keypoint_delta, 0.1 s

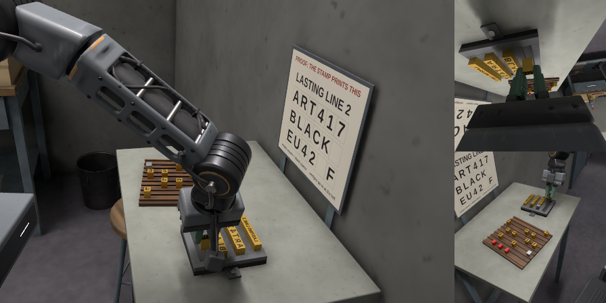R -7 437 545, -11 92 38, -95 1 -30, 15. Camera 1369, 4 45 89, 100 -8 0

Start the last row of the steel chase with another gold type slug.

R500507500486500496514500505
